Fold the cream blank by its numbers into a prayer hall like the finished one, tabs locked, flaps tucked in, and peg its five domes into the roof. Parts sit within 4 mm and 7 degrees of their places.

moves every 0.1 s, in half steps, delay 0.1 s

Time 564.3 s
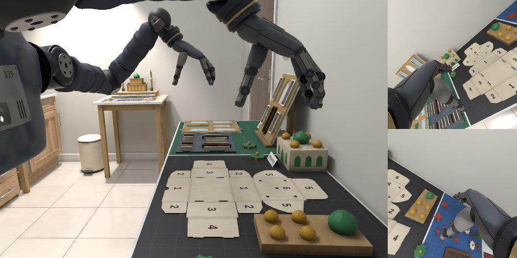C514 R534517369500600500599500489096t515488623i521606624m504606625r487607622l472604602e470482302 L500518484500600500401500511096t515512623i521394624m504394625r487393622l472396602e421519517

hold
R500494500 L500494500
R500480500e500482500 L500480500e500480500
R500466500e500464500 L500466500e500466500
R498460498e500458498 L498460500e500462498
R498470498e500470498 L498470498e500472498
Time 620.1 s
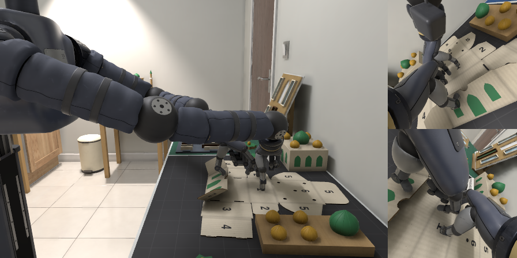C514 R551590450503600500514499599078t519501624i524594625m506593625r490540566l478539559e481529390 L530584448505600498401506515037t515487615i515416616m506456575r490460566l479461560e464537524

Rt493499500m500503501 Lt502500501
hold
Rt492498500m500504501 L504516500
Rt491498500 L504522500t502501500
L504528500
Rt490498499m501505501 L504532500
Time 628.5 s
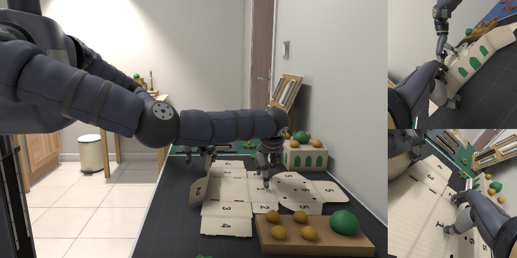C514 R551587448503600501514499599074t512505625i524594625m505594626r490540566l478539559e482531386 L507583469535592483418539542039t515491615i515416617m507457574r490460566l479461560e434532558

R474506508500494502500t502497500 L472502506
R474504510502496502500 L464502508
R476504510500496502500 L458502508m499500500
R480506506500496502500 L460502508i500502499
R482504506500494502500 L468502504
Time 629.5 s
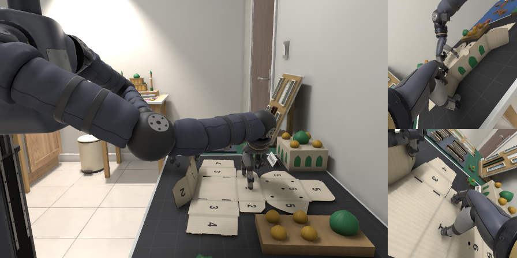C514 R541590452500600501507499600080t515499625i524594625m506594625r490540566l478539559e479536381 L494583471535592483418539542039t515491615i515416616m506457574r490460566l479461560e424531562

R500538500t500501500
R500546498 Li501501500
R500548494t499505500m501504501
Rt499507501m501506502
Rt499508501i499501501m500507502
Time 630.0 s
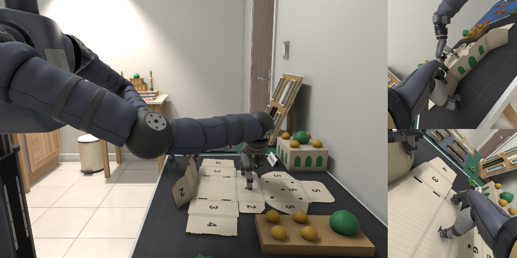C514 R541590453501600501507498600083t515494623i524594625m506590624r490540566l478539559e479535383 L493583471535592483418539542040t515491615i515415616m507456574r490460566l479461560e424531562

Rt499509501i499500501m500508502 Lm499501501
Rt499510501m500509502 L512506502500502502500i501502500
Rt499510501m500509502 L540506504500510502500
Rt499511501m500510502 L566508508500518504500i500502500
Ri499499500 L574508506500522504500
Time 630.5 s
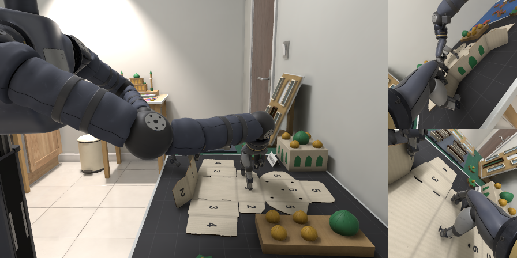C514 R541590453501600501507499600083t515495624i524595626m506592624r490540566l478539559e479535383 L495583471535592482419539544039t515491615i516416616m506457574r490460566l479461560e426530562

Rt499511501m501510502 L570512504500524504500i499499500
Rt499512501m500510502 L558512498498528504500m500500501
Rm500511502 L548506490498532504500
R498548496t498513502 L540500484498534502500
Ri500499500m500512502 L534500482500536500500m501500500
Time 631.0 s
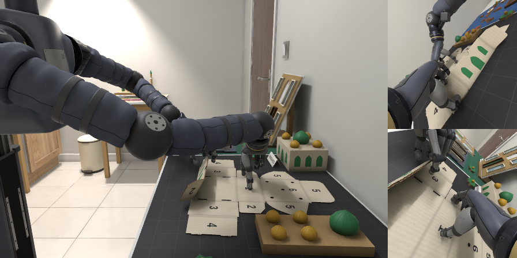C514 R541590453501600501507498600082t516496624i523595626m507592625r490540566l478539559e479536383 L509584470527593475431537562039t515491615i515416616m506457575r490460566l479461560e438521560

Rt498514502 L528502484500536500500
Rm500513502 L528502482500536500500
Rt498514501 L526504478500536502500t498498500
Rt498515501m500513502 L522506472500538502500t496497500
Rm500514501 L520508466500538500500t494495500e560462438
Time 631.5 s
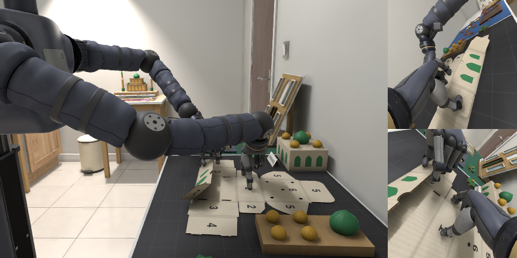C514 R540590452502600501508498600081t515497624i523594626m506593625r490540566l478539559e479536383 L514582465518593467455537581042t520494615i515416616m507457575r490460566l479461560e458500551

L514510462498540500500t492494499e546488446
L506512460498540500500e536504454
Rt499514501 L498514458498540500500t490494499e532512456
Rt499515501 L488514458498538500500t489496499e526514462
Rt502514501 L476510458496536500500e518516474
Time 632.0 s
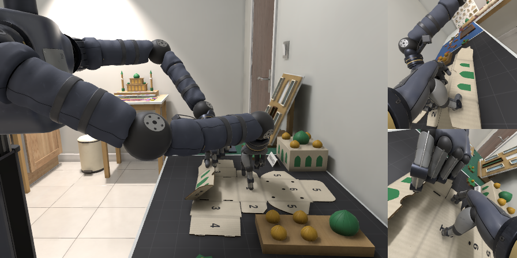C514 R541590452502600502508498600081t512499624i523594626m506595625r490540566l478539559e479536382 L513581456506593464484536592039t517490615i515416616m507457575r490460566l479461560e470493537

Re490512510 L456510466498528500500t495499500e504520494
Rt502514501 L448510474498520502500t498500501e496520506
Rt502514501 L468508486t501501501e492514512
Rt503514501 L494506498t502502501e496504506
Lt504502500e500502500
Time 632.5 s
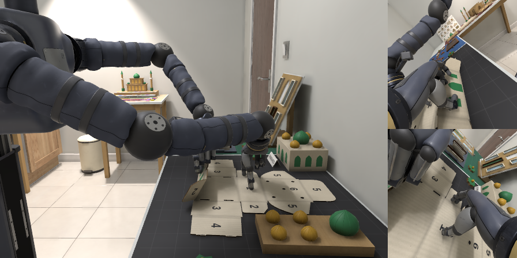C514 R541590452502600501507498600080t513499624i523594626m507595625r490540566l478539559e479536383 L502582448498593463505537593036t509487615i515416616m507457575r490460566l479461560e471497535

L514504506t504503500
Rt504514501 L532500516500496500500
L548494530500492500500t502502500
L548492550500488502500
Rt505513501 L532494560498488502500t499502500e472504540
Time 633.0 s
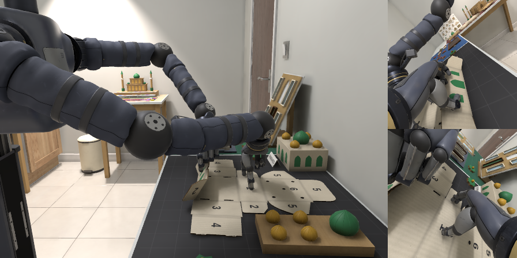C514 R541590452502600501507499600080t513499624i523594626m507595625r490540566l478539559e479535383 L506581450499593463502537593038t516490615i515416616m507457575r490460566l479461560e471496536

Rm499511501 L512498554498490500500e468506544
L492502540500490500500t498502500e472498538
Rm498511501 L468502526500492502500e470490538
Rt505514501m498511500 L444504516500494502500e462496544
Rt506514501 L438500500500494502500e464498540
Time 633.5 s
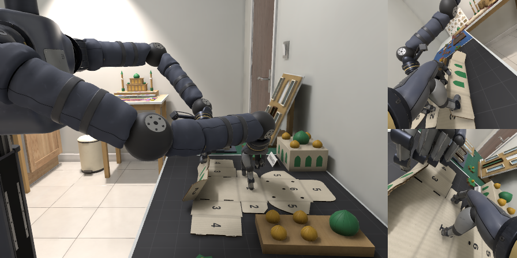C514 R541590452502600502507498600080t514499624i523594626m507595625r490540566l478539559e479536383 L505579462503593463493538592040t515491615i515416616m507457575r490460566l479461560e463495546

L448496484500494502500t500499500e478498524
L476494464e502496500
Rt507514501i500501500 L506494456500498500500e518498480
Ri501501500 L534496462e530494468
L550496478
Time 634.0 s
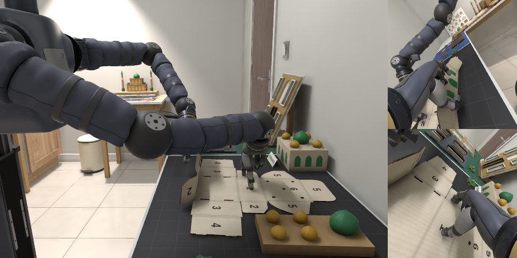C514 R541590452502600501506499600081t514499624i523594626m506595625r490540566l478539559e479535383 L494577456505593463489537592039t515490615i515416616m507457575r490460566l479461560e460495550

L538500492498500502500
Rt508514501
hold
hold
Rm498510501
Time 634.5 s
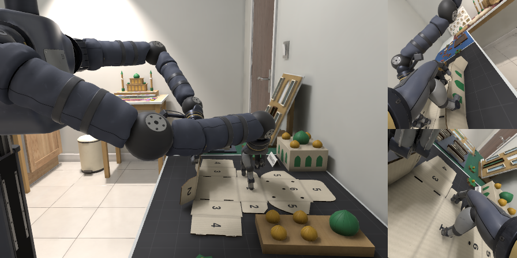C514 R541590452502600501506499600081t514499624i524595626m506595625r490540566l478539559e479536383 L500576452504593463489538592039t515490615i515416616m507457575r490460566l479461560e463494545

Ri499500500
Rt509514502 L508506504
Rm498510502 L510508506
L510508506
hold
hold
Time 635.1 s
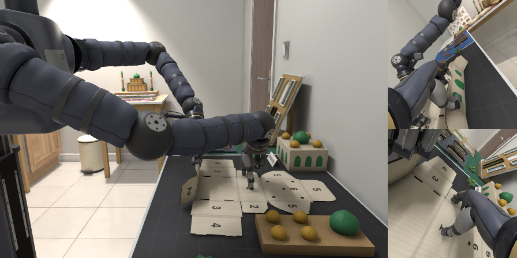C514 R541590452502600501506499600081t514499625i523595626m506595625r490540566l478539559e479536383 L500576453504593462489538592039t515490615i515416616m507457575r490460566l479461560e463494545

R496528498t509514501 L490490516502502500500
R496506498 L478476534504504502500
R498484502500502504500 L484468558504508502500
R496466502500504502500t503504500m500505500 L500470576502512500500e462474534
R484466492500516500500t496493500m501494499e496502456 L520486582504512500500e466504532
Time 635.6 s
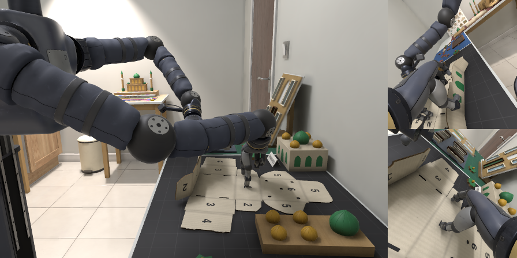C514 R540589452500600501506499600073t522511626i523595626m505604627r490540566l478539559e479536381 L497572460503593464491536593039t515490615i515416616m507457575r490460566l479461560e459488549

R468486484500528500500t493488499m502491499 L536508582508510500500e476524524
R460500482500534500500m501492499 L546518582510508500500e490532512
R458502482500536502500t496494499 L548522582512508502500e500526502
R460498484500536502500 L548520582512508500500e502524500
R458500484500536502500 L546526578512508500500
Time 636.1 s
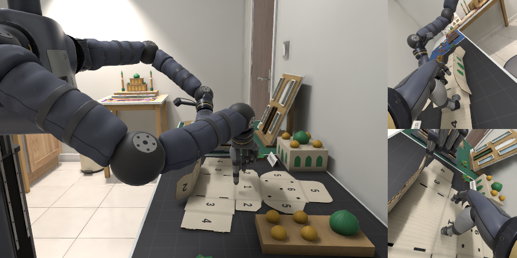C514 R532584448500600501533499594080t516500625i523595626m506595626r490540566l478539559e475541367 L507573484500596471501529596039t515490615i515416616m507457575r490460566l479461560e453492555

R458500484500534500500 L546540564510508500500
R458502484500534500500t500499500 L548554544510508500500
R460502482500536502500 L540560520510506500500
R460502482500536502500 L530554504508506498500
R460506484500536502500 L514534498
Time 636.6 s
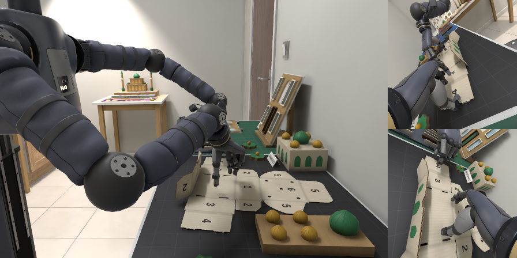C514 R521584444500600501561499579081t515499625i523595626m506595626r490540566l478539559e468547356 L519586497498598480507520598039t515490615i515416616m507457575r490460566l479461560e461501548

R460510486500534500500 L504512498
R468524488500526500500
R478536492500518500500
R488536496500510502500
R496530500
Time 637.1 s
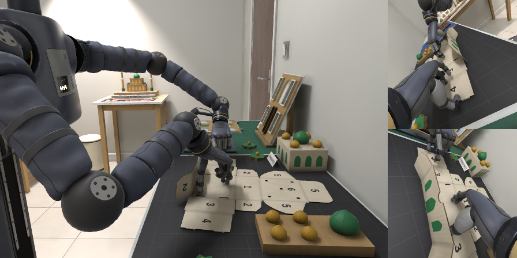C514 R513589441500600501579499562081t515499625i523595626m506595625r490540566l478539559e460554353 L520588497498598481508519598039t515490615i515416616m507457575r490460566l479461560e463504545

R498532500
R498540498
R496542496t501502500
Rt501504500m501502501
hold
Rt501505501m502503502
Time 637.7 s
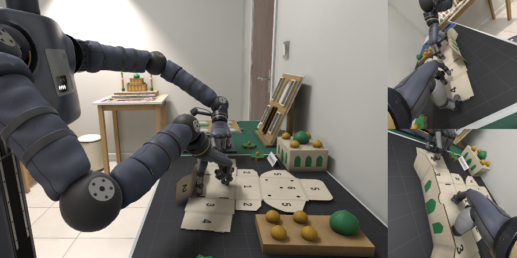C514 R513590441501600502579498561083t514496624i523595626m505593624r490540566l478539559e459554354 L519588497499598481508519598039t515490615i515416616m507457575r490460566l479461560e463504545

Rt502505501
Rt502506501m502503502
L504502500
Rt502507501m502504502 L502500498
hold
Rt502508502
hold
Rt502508502 L504504502500500502500
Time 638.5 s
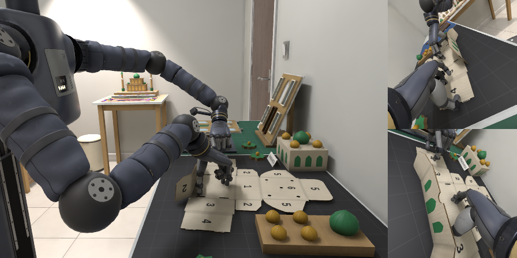C514 R513590441501600502579498561082t515497624i523595626m506594625r490540566l478539559e459555354 L519588496499598481508519598039t515490615i515416616m507457575r490460566l479461560e463503546

R496536496t502508501m502505502 L504492502
R498522496t502509501 L506466500
R500506496 L506438500500498500500
R502490498 L502418500500494500500
R504482500t500503500 L496416498498486500500
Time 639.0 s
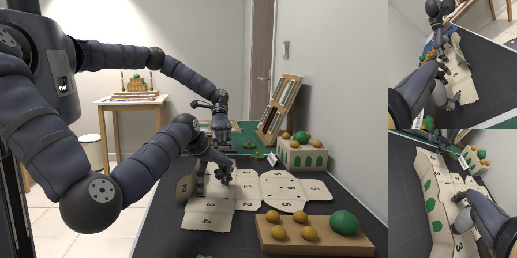C514 R513589440500600501579499561076t516504625i523595626m508596626r490540566l478539559e459555354 L519579496498598481507519598039t515490615i515416616m507457575r490460566l479461560e461499548

R502484500t499496499m499500500 L490432490496476498500
R504478502500498500500t499497500i500499500m499502499 L484452482494466496500
R518448504t499494500m499497499 L478468474494462496500
R530424508500490500500t499496500m499496499e544460508 L474478468494462496500
R530434510500476500500i501500500 L472486462492462496500
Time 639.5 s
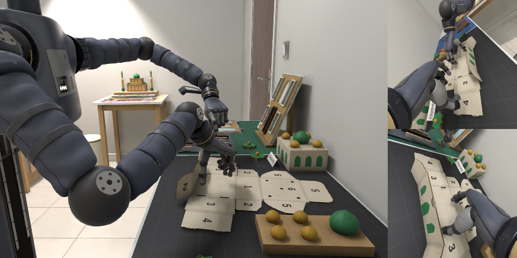C514 R516580441500600501578499562080t515500625i523594626m507597626r490540566l478539559e462552354 L516564492507597478482523596039t515490615i515416616m507457575r490460566l479461560e450488557

R526454506500466500500 L470494460492462496500
R526462506500462500500 L470498460494462496500
R530464506500460498500 L470498458494462496500
R534470510500460500500 L470498458494462496500
R536474510502462500500 L470496458494462494500
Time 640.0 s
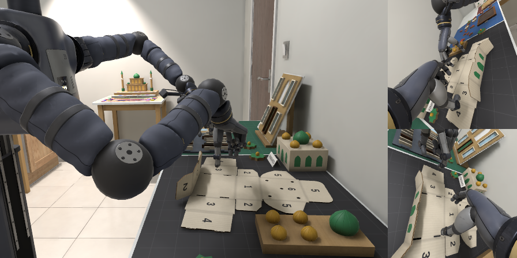C514 R522569443500600501557500582080t515499625i524594626m506595625r490540566l478539559e472541356 L509562482517596476454529584039t515490615i515416616m507457575r490460566l479461560e443483561

R540478510502462500500 L472496460494462494500e518474482
R540480510500462498500 L470498460494462496500e518500488
R540482512500460498500 L470502460496462498500e522524492
R542482512500460500500 L470500460496462496500e526544492
R542482510500462500500 L472498460494462496500e532556486
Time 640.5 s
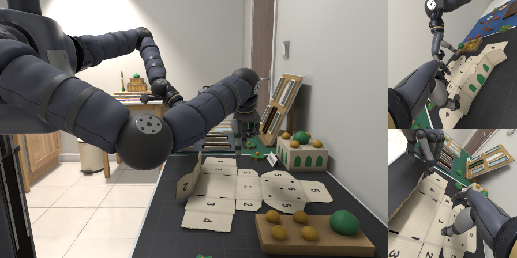C514 R534562446499600501521499598080t515499625i524594626m506594625r490540566l478539559e479533364 L501561470529594480427535559039t515490615i515416616m507457575r490460566l479461560e447479558

R536484508500468498500 L472498460494460496500e538570482
R520492504500482498500e508482524 L472498458494460494500e548580468
Re502494508 L474498466496468496500e544572464
L486498480498482496500e526542476
R498500498500500500500
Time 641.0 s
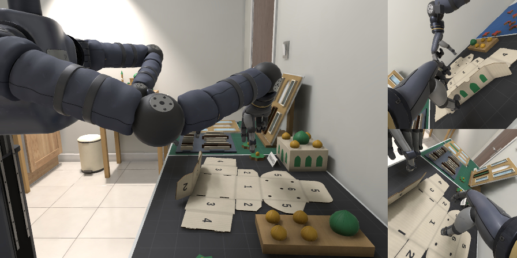C514 R540560448500600501503499600080t515499625i524594626m506594625r490540566l478539559e484526373 L494561460537592486414540531039t515490615i515416616m507457575r490460566l479461560e458496551

hold
L500500502
hold
hold
L498498498
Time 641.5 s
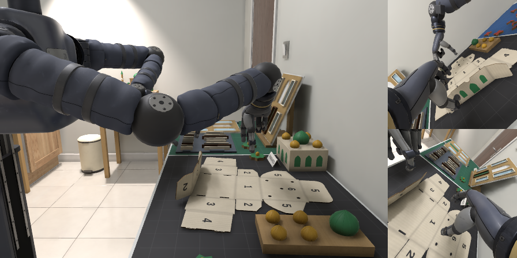C514 R540560448500600501503499600080t515499625i524594626m506594625r490540566l478539559e484525373 L494561460538591487414541530039t515490615i515416616m507457575r490460566l479461560e459498550

L496496498
hold
hold
hold
B498500503
B492500512
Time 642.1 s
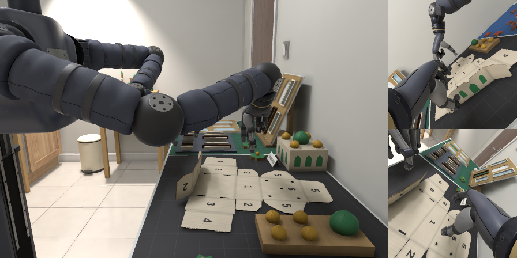C514 R540560448500600501503499600080t515499625i524594626m506594625r490540566l478539559e484525373 L493560460538591487414541530039t515490615i515416616m507457575r490460566l479461560e459498550

B481500528
R496498504 L494498504 B470499544
R492494506 B461498558
B455497567
R496498502 B451497570
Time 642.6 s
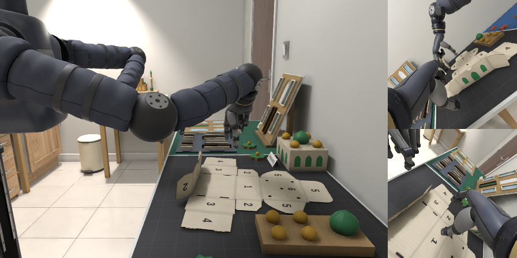C514 R526560465499600501491499600080t515499625i524594626m506594625r490540566l478539559e479525384 L478561471539591491411540520039t515490615i515416616m507457575r490460566l479461560e433498557

B451497569
L500500498 B454497566
B460498559
B468498546
R504502498 B477499531
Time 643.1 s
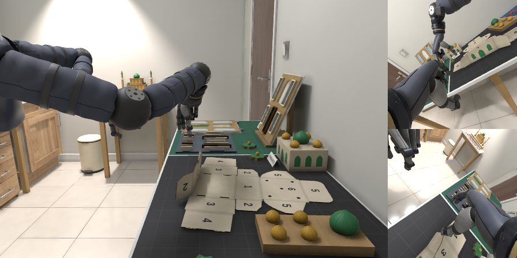C514 R489560494500600501467499594080t515499625i524594626m506594625r490540566l478539559e464525404 L441560489541591501409541498039t515490615i515416616m507457575r490460566l479461560e377498560

L506502498 B489499516
R508502496 B501500508
R508504498 L508502498 B514500515
B526500531
B537501547
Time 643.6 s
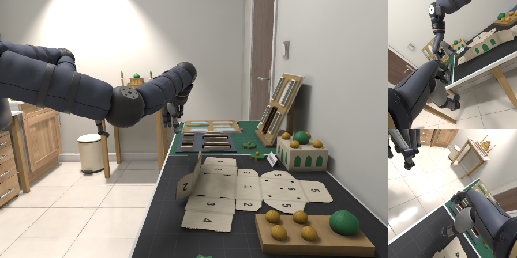C514 R480559501500600501460499592080t515499625i524594626m506594625r490540566l478539559e462525411 L433560493541591505409541491039t515490615i515416616m507457575r490460566l479461560e364498560

R500502508 L500502506 B546502560
B553503568
L500500504 B558504573
R500502502 B561504575
R498500502 L498500502498498500500 B561504574
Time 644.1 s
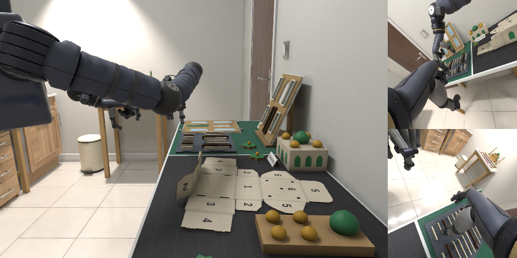C514 R482560537499600501443499582080t515499625i524594626m506594625r490540566l478539559e482525450 L437560520539591512412541474039t515490615i515416616m507457575r490460566l479461560e354498574

B557504570
L498500500500500500500 B551503565
B544503554
L498498496 B535502542
R500498496 B523501527
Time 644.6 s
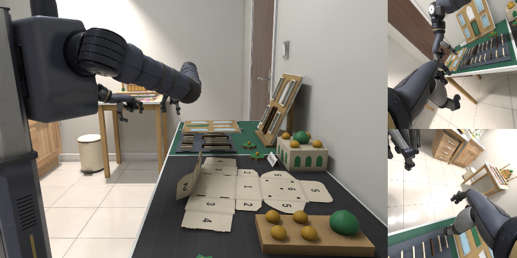C514 R471560589499600500423499564080t515499625i524594626m506594625r490540566l478539559e495525499 L433561560534592522423540450039t515490615i515416616m507457575r490460566l479461560e341498588

R502498494 L500498494 B510501511
L502496492 B502501499
B499501489
B500501479
R504502502 B500501470
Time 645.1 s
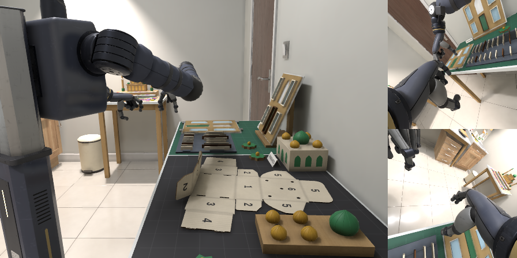C514 R469559596499600500420499561080t515499625i524594626m506594625r490540566l478539559e497525508 L432560566533591523425541447039t515490615i515416616m507457575r490460566l479461560e339498591

R506502502 B500501462
R504500498 L502500498 B500501454
L502498496500502500500 B500501447
B500501440
R502500498 B500501434
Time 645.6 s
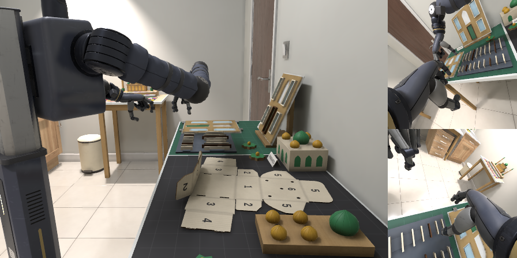C514 R489560584499600501430499572080t515499625i524594626m506594625r490540566l478539559e503525491 L447560559536591518418540459039t515490615i515416616m507457575r490460566l479461560e359498597

B500501428
R502500498 L500500498 B500501424
B501501421
B501501418
R500500500 B501501416
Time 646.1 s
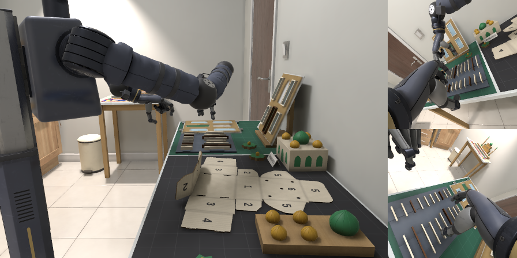C514 R517560553499600501452499588080t515499625i524594626m506594625r490540566l478539559e506526461 L470560541540591507410540483039t515490615i515416616m507457575r490460566l479461560e395498601

B500501416
B500501417
B500501418
B501501421
B501501424
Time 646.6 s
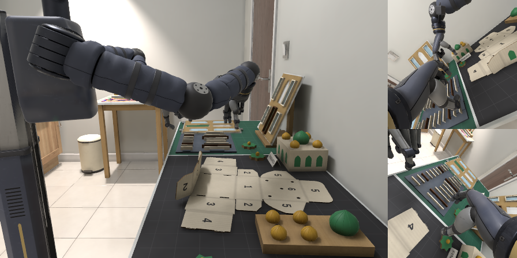C514 R538560510499600501481499598080t515499625i524594626m506594625r490540566l478539559e499526426 L490560513540592495409540511039t515490615i515416616m507457575r490460566l479461560e436498593

L500500500 B501501428
B501501434
B501501441
B501501447
B501501454
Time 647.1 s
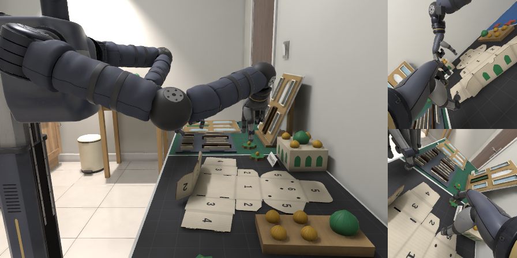C514 R545560471500600501506499600080t515499625i524594626m506594625r490540566l478539559e486526399 L499560486537592485415540534039t515490615i515416616m507457575r490460566l479461560e468498578

R500500504 L500500502 B501501463
B500501472
B500501481
R498498502 B501501490
L498498504
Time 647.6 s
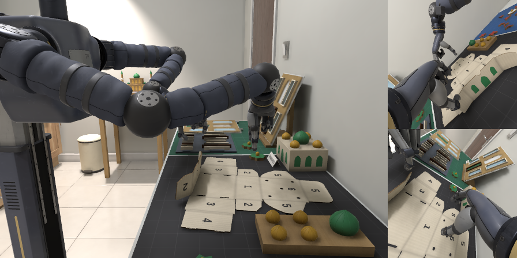C514 R544560452500600501519499598080t515499625i524594626m506594625r490540566l478539559e477526388 L501561472535592480420540545039t515490615i515416616m507457575r490460566l479461560e481498567

L500500504
hold
R500500500
hold
hold
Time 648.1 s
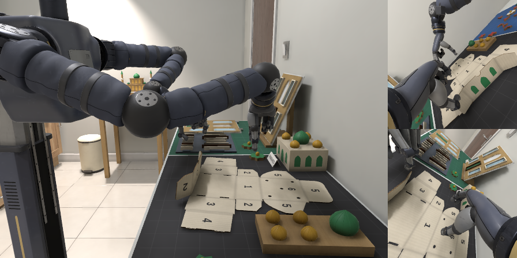C514 R545560451500600501520499598080t515499625i524594626m506594625r490540566l478539559e476526388 L501560472535591480420540545039t515490615i515416616m507457575r490460566l479461560e482498567

hold
Le494514506 B500500500
Le484538514
Le476554522
Le472558522
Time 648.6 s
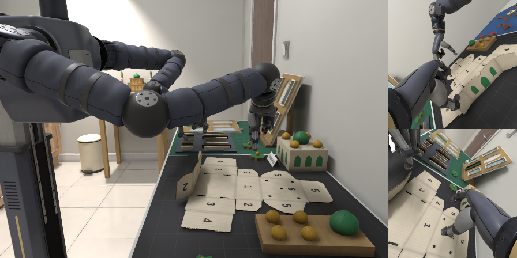C514 R545560451500600501520499598080t515499625i524594626m506594625r490540566l478539559e477525388 L501560472535592480420540545039t515490615i515416616m507457575r490460566l479461560e481502568

Le472554520
Le470556516
Le470556514
Le470554510
Le470552508
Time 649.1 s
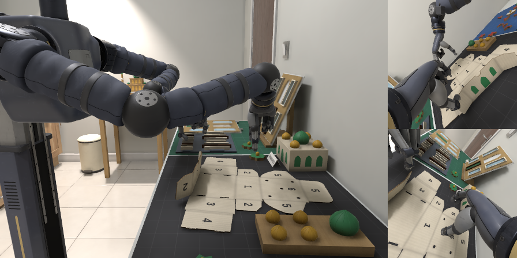C514 R545560451500600501520499598080t515499625i524594626m506594625r490540566l478539559e476525388 L501560472535592480420540545039t515490615i515416616m507457575r490460566l479461560e473516573

Le468554504
Le466554502
Le466552500
Le466552496
Le474538496
